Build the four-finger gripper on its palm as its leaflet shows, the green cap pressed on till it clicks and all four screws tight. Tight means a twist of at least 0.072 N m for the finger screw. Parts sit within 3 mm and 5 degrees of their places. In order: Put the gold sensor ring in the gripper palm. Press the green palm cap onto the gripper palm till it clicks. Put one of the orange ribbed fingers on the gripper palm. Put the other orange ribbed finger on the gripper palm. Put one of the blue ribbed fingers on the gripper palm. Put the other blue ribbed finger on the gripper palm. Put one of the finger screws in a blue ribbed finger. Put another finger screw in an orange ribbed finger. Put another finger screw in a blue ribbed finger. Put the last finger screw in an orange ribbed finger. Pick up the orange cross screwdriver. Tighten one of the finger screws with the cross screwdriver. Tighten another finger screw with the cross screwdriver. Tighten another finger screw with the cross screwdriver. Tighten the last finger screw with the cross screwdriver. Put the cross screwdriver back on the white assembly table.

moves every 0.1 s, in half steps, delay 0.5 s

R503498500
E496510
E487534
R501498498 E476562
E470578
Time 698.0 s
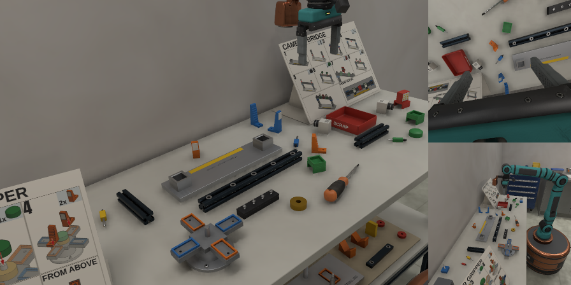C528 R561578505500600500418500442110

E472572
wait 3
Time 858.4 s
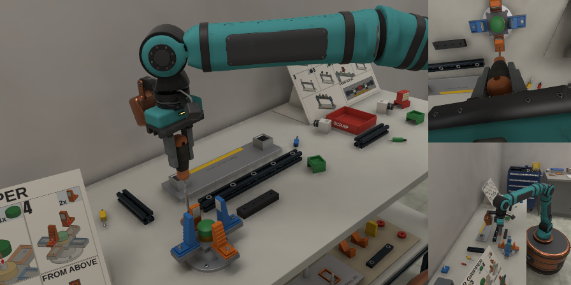C528 R473603426500600500416500446031

R500500500500650500500
R500500500500650500500
R500500500500630500500
R502500501500588500500
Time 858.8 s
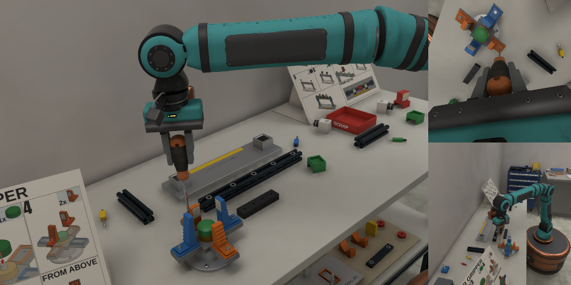C528 R473603425500600500403500523031

hold
hold
hold
R502500499500502500500
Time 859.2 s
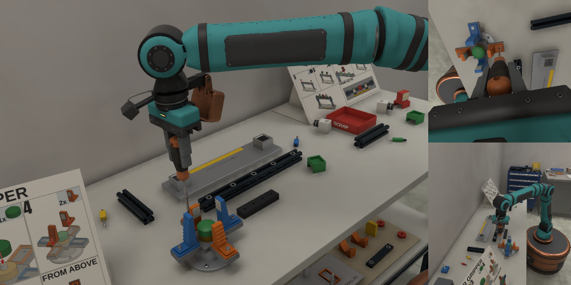C528 R472603425500600501449499586031

R502500499500502500500
hold
hold
hold
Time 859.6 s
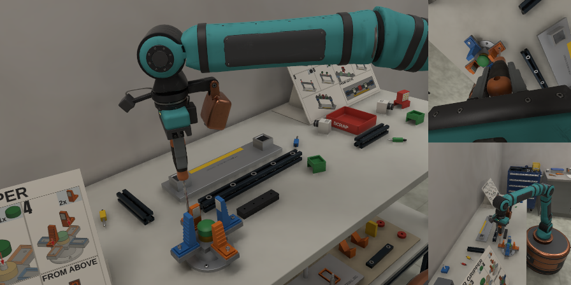C528 R472603426500600500475500597031

R502494499
R502488499500492500500
R502486499500454500500
R504486499500412500500
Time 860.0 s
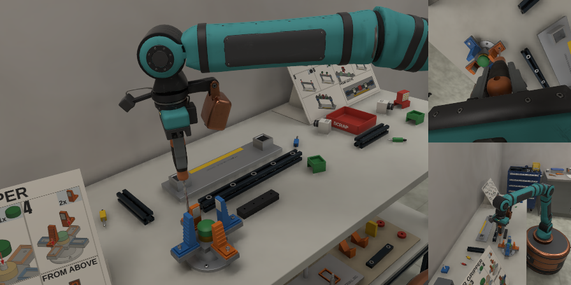C528 R472603426500600500476500597031

R504492499500376500500
R504494500500360500500
R506496499500354500500
R506496500500352500500
R506496498500350500500
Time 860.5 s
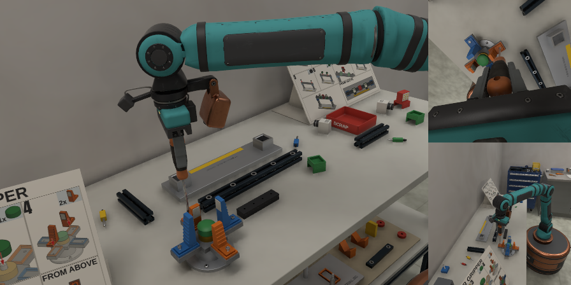C528 R472601425500600500458500591031

R504496500500350500500
R504496499500350500500
R504496500500350502500
R504496501500350502500
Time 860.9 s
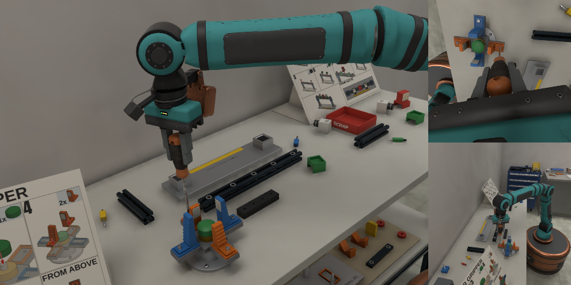C528 R472601425500600500407500537031

R505496502499350502500
R503496502500350500500
R504496502500350500500
R503496501500350500500
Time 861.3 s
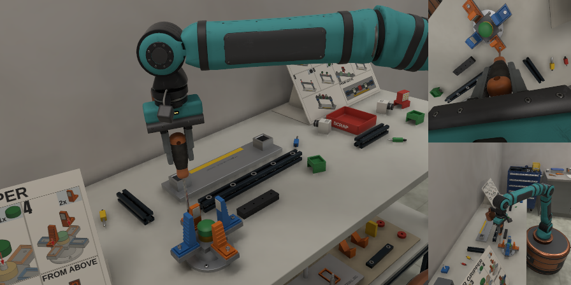C528 R473601425500600500409501459031

R503496501500350500500
R502496502500350500500
R502496502500350500500
R502496501498350499500
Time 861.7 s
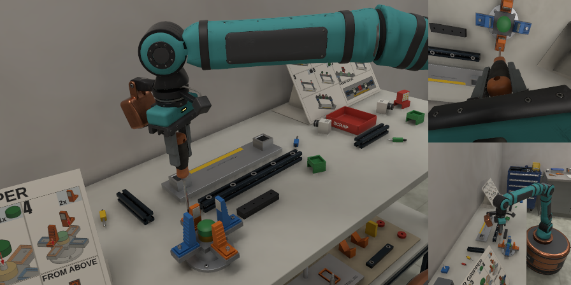C528 R473601426500600500467500406031

R500496500498350499500
R500496500498350499500
R500496500500350500500
R502496499500350500500
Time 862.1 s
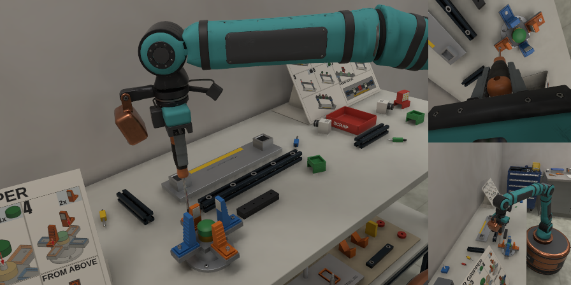C528 R473601426500600501545501411031

R502498499500352500500
R502504498500386500500
R502510498500430500500
R502510499500468500500
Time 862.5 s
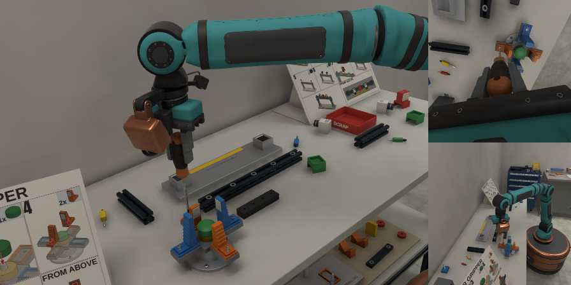C528 R472601426500600500596500471031

hold
R503502499500496500500
hold
hold
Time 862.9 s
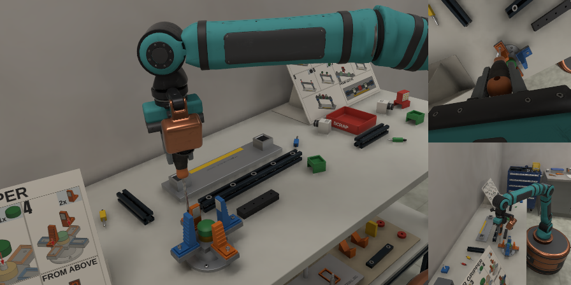C528 R472602426500600500594500535031

hold
R503502499500544500500
R504502500500590500500
R504502501500628500500
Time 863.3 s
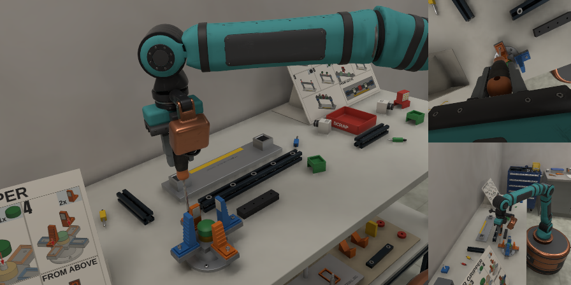C528 R472603426500600500591500540031

R504502501500644500500
R504502500500650500500
R504502500500652500500
R504502499500652500500
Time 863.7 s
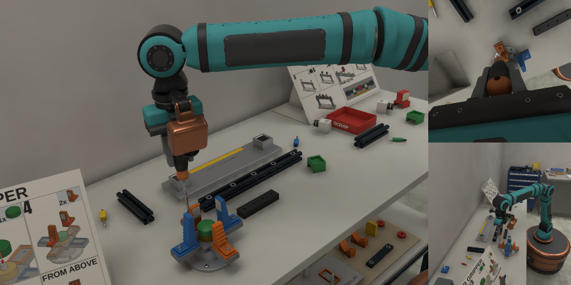C528 R472603426500600500597500525031

R504502500500652500500
R504502499500652500500
R504502498500652500500
R504502497502652501500
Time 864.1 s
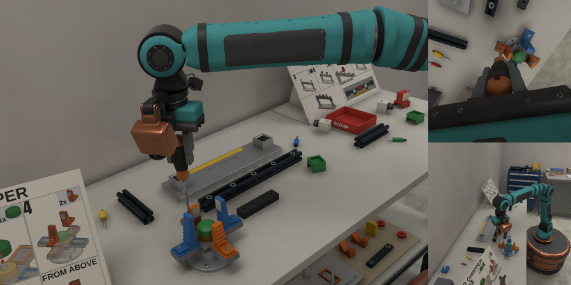C528 R472603426500600500587500450031

R503502497502654500500
R504502496500654500500
R504502497500654500500
R503502497500652500500
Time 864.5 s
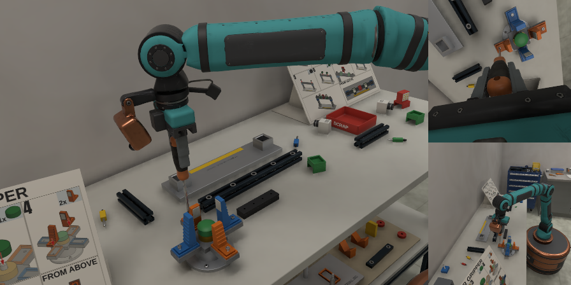C528 R473603426500600500524500403031

R501502497500652500500
R500502497500652500500
R501502498500652500500
R501502498500652500500
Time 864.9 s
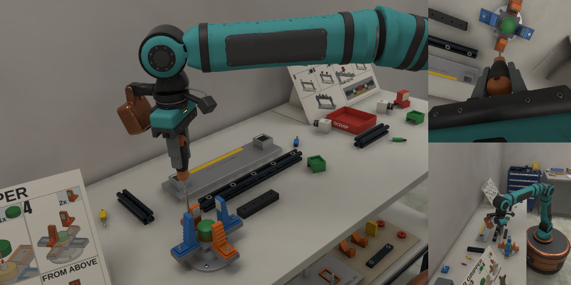C528 R473603426500600500446500416031

R500502498500652500500
R500502498500654498500
R500502500500654498500
R500502500500654500500
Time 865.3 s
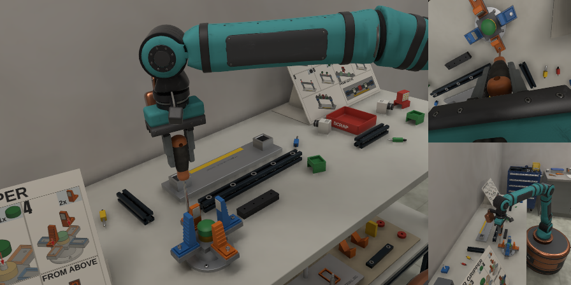C528 R473603426500600500402500480031

R501500502500650500500
R501496501500616500500
R502488501
R503486499498498499500
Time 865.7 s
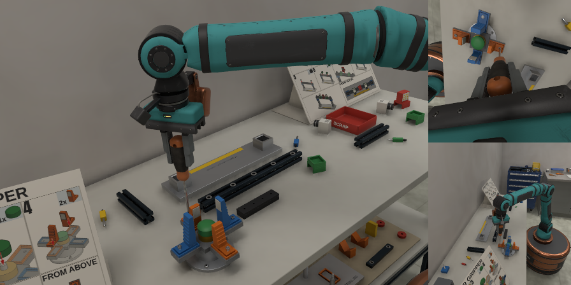C528 R472603425500600501418500557031

R504486499500434500500
R504490499500386500500
R504494500500362500500
R506496499500354500500
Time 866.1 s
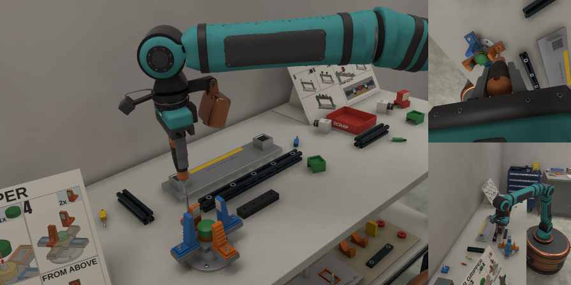C528 R472603426500600500470500595031

R504496498500352500500
R506496498498350501500
R504496500501350502500
R504496501500350502500
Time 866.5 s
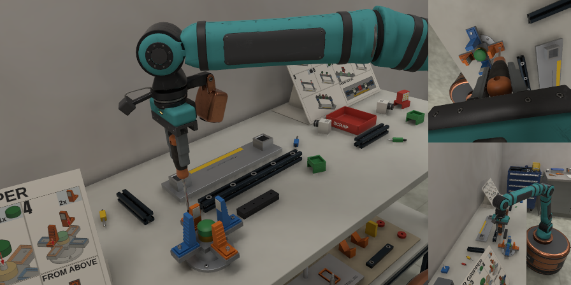C528 R472601426500600500432500573031

R504496500500350502500
R504496501500350500500
R504496501500350500500
R503496502500350500500
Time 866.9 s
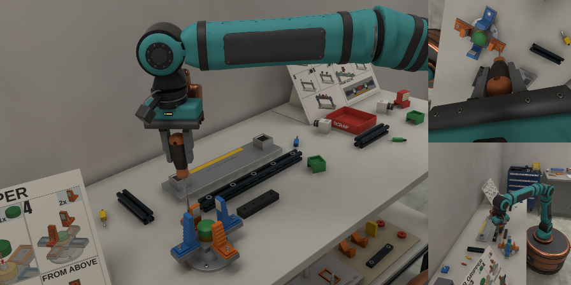C528 R473601425500600500400500502031

R504496501500350500500
R503496501500350500500
R503496501498350501500
R502496502498350500500
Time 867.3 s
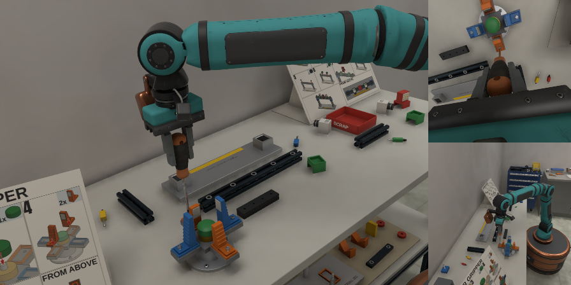C528 R473601426500600500429500429031

R502496502498350500500
R502496500500350500500
R500496500500350500500
R500496500500348500500
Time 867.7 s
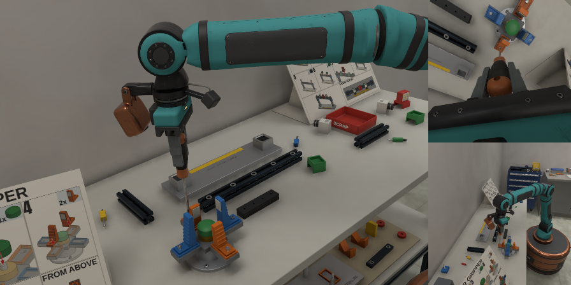C528 R473601426500600501502501400031

R500496500500348500500
R502496499500350500500
R502496499500350500500
R502502498500378500500
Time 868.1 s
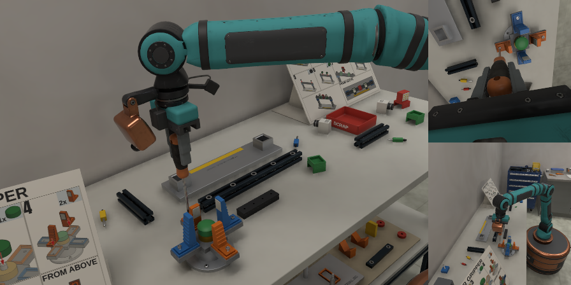C528 R473601426500600500574500432031

R502508498500420500500
R502512499
hold
hold
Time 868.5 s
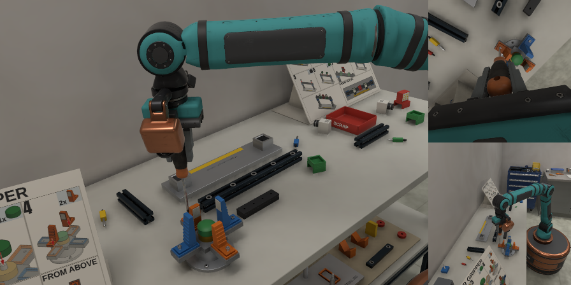C528 R472601426500600500600500507031

hold
hold
R502502501500546500500
R502502501500590500500
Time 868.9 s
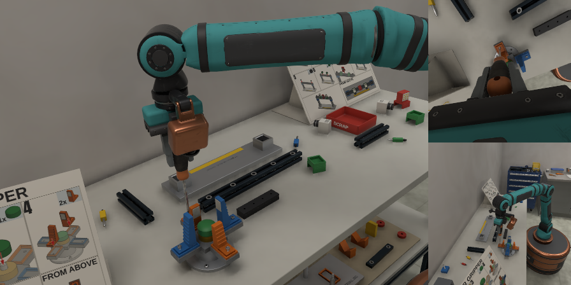C528 R472603426500600500592500540031

R504502500500628500500
R504502501500644500500
R504502500500650500500
R504502500500652500500
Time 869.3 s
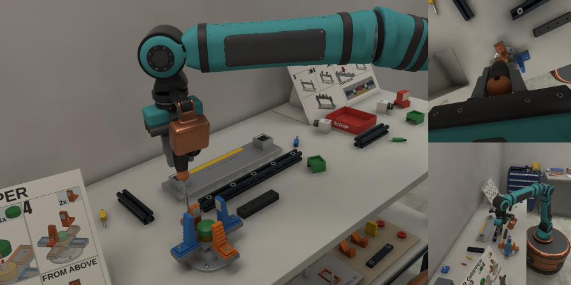C528 R472603426500600500593500537031

R506502498500652500500
R506502499500652500500
R506502498500652500500
R504502498500652500500
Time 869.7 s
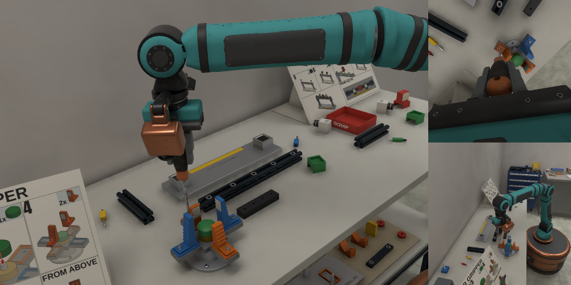C528 R472603426500600500595500469031

R504502497500652500500
R503502497500654500500
R502502496500654500500
R502502498500654500500
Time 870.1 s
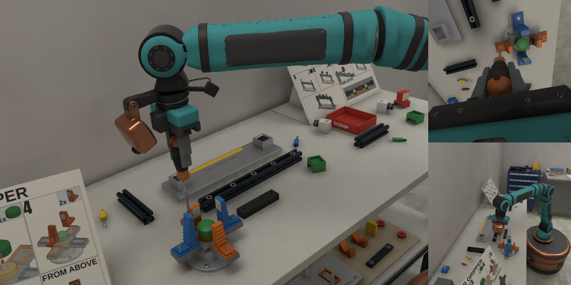C528 R473603426500600500543500410031

R501502497500652500500
R501502497500652500500
R500502497500652500500
R501502498500652500500
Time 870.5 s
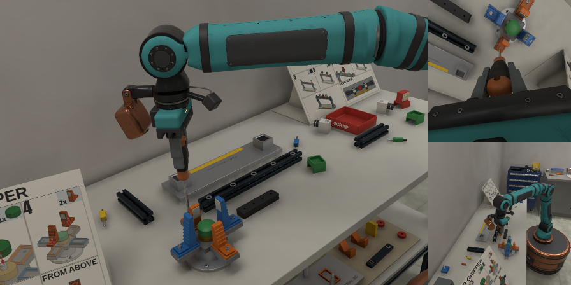C528 R473603426500600500464500407031

R501502498500652500500
R500502498500652500500
R500502498500652500500
R500502500500654500500
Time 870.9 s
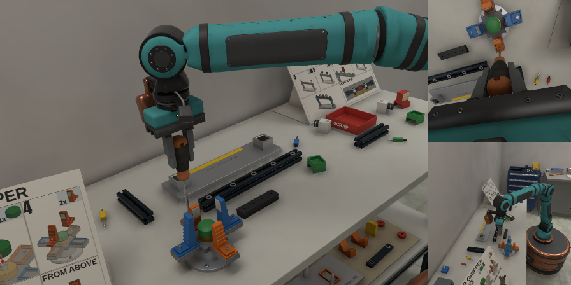C528 R473603426500600500408500461031

R500502500500654500500
R501500502498650501500
R501496501500616500500
R502488501
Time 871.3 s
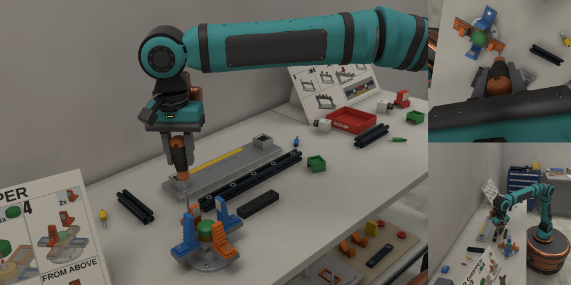C528 R472603425500600500408500539031

R503486499500498500500
R504486499500434500500
R504490499500386500500
R505494498500362500500
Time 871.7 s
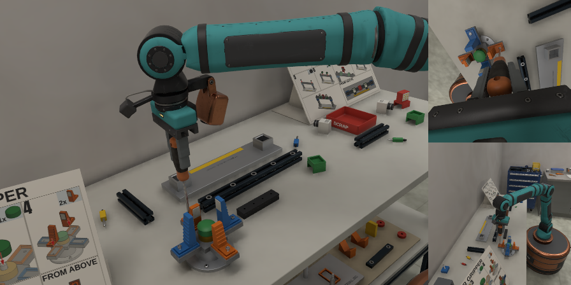C528 R472603426500600500462500592031

R504496498500354500500
R504496498500352500500
R504496499500350500500
R504496500500350500500
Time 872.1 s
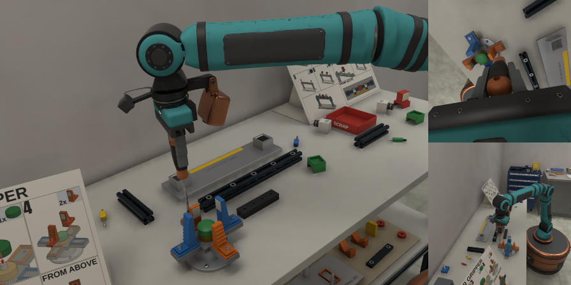C528 R472602426500600500447500585031

R506496501500350502500
R506496500500350502500
R506496501500350502500
R504496501500350500500
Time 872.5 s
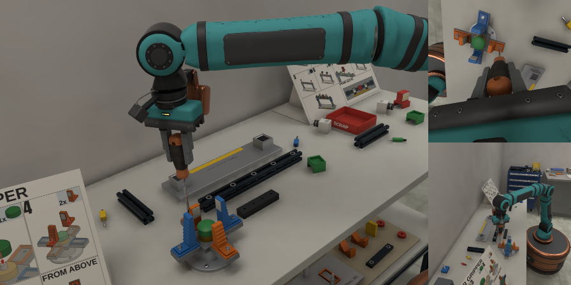C528 R472602425501600500402501522031

R503496502500350500500
R501496501500350500500
R503496501500350500500
R503496501500350500500
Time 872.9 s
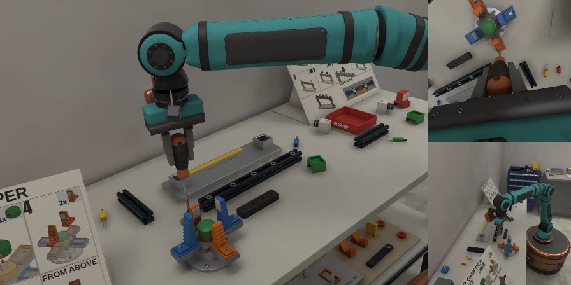C528 R473602426500600500417500445031

R502496502500350500500
R502496502498350500500
R502496502498350500500
R500496500498350499500
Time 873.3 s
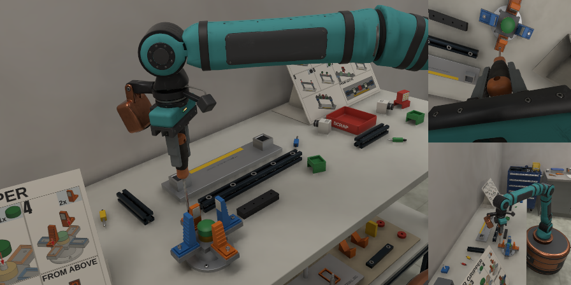C528 R473602426500600501482501402031

R500496500500350500500
R501496499500348500500
R502496499500348500500
R502496499500350500500
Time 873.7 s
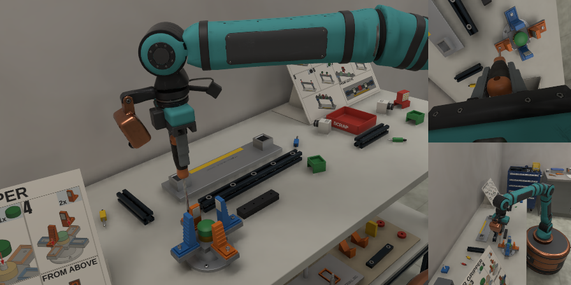C528 R473602426500600500559500419031

R502502500500378500500
R502510498500422500500
R502512499
hold
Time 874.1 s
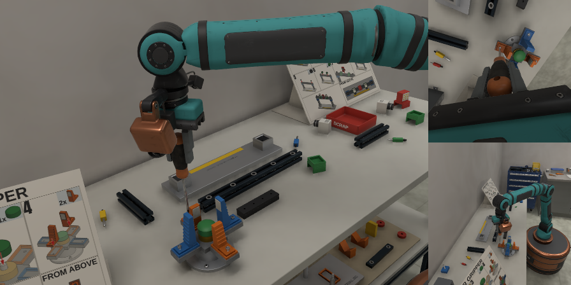C528 R472602426500600500599500487031

R503502499500494500500
hold
hold
hold
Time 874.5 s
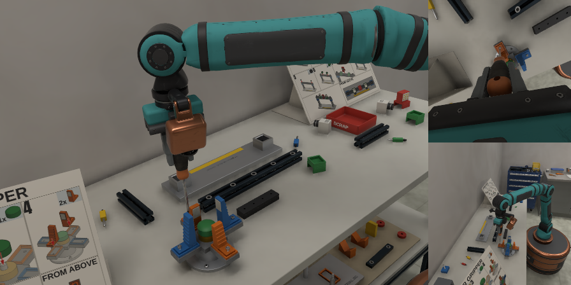C528 R472603426500600500592500538031

R503502499500508500500
R503502499500546500500
R502502501500590500500
R504502501500624500500
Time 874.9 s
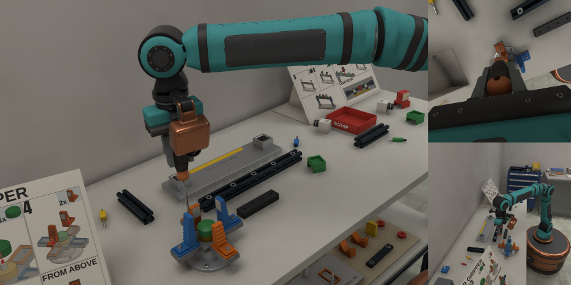C528 R472603426500600500591500541031

R504502501500642500500
R504502500500650500500
R504502500500652500500
R504502499500652500500
R503502498500652500500
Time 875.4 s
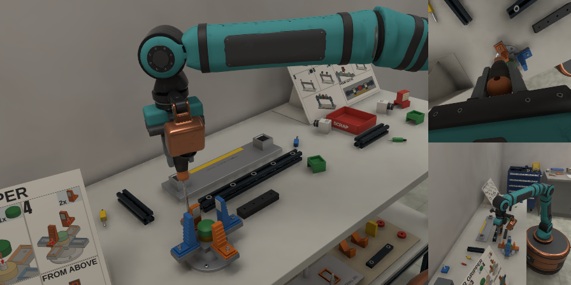C528 R472603426500600500599500516031

R506502498500652500500
R504502498500654500500
R504502497500654500500
R503502497500654498500
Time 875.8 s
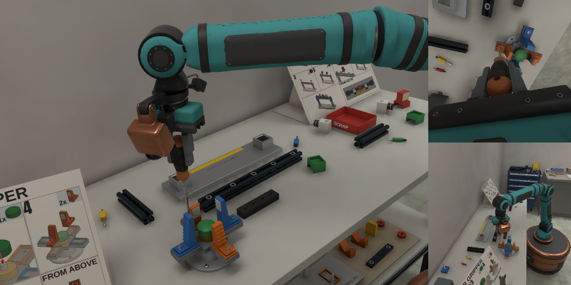C528 R472603426500600500581500442031

R504502496500652498500
R504502497500652500500
R503502497500652500500
R502502496500652500500
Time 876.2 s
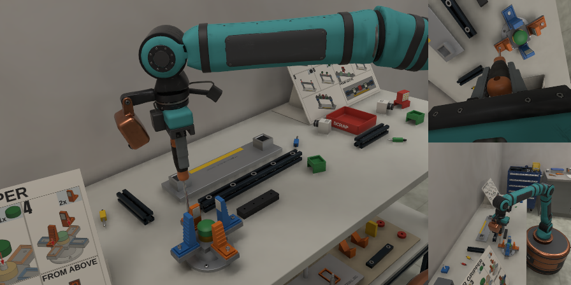C528 R473603426500600500514500401031

R500502497499652499500
R499502497500652500500
R501502498500654500500
R500502498500654500500
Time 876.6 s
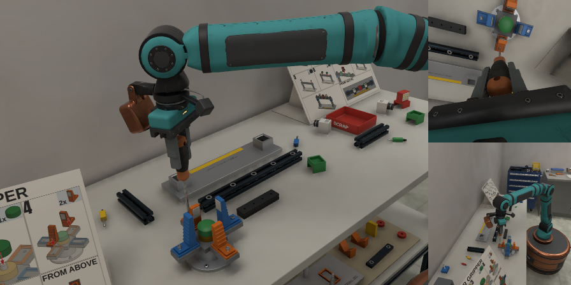C528 R473603426500600500438500421031

R500502498500654500500
R500502500498652500500
R500502500500652500500
R500500500500650500500
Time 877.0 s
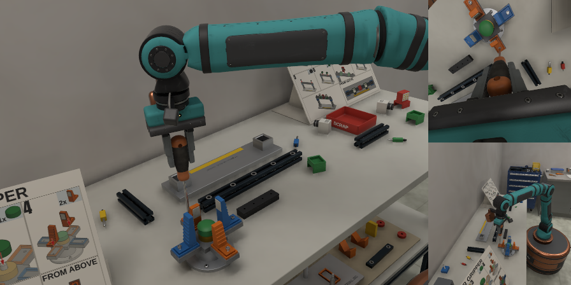C528 R473603426500600500401500490031

R500496500500616500500
R502488501
R503486499497498501500
R504486499497434501500
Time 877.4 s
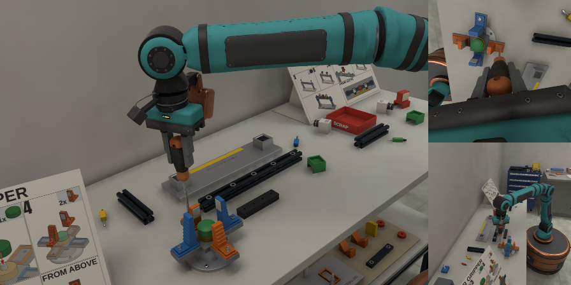C528 R472603425500600500424500565031

R504490499499386502500
R504494500500364500500
R506496499502354501500
R504496498501352501500
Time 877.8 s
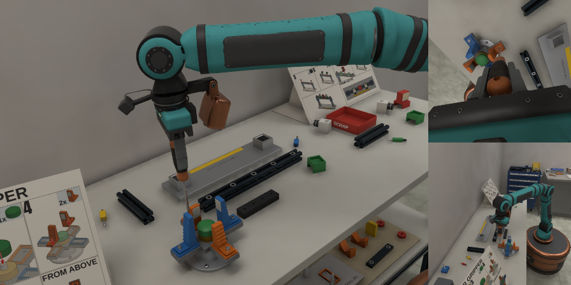C528 R472603426501600500472500596031

R506496498501350502500
R504496500500350500500
R504496501500350500500
R504496502500350500500
